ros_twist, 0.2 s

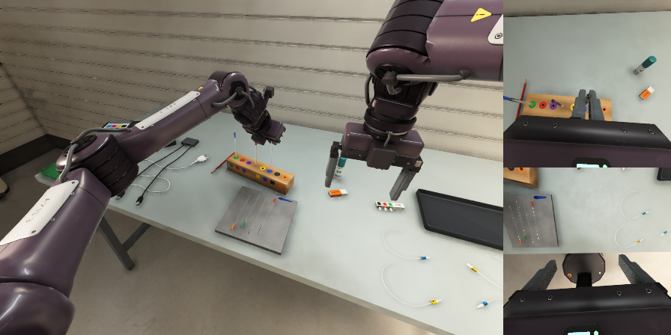R 506 -80 1055, 0 0 -100, 0 -100 0, 110. L 750 148 976, 63 -18 -76, -28 -96 0, 5. Camera 139 26 1353, 75 24 -62, 30 -95 0

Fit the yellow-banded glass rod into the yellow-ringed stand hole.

right_twist: {linear: {x: 0.001, y: 0.004, z: 0.000}, angular: {x: 0.00, y: 0.00, z: 0.00}}
right_gripper: {position: 0.110}
left_twist: {linear: {x: 0.026, y: 0.104, z: 0.000}, angular: {x: -0.01, y: 0.01, z: 0.00}}
left_gripper: {position: 0.006}
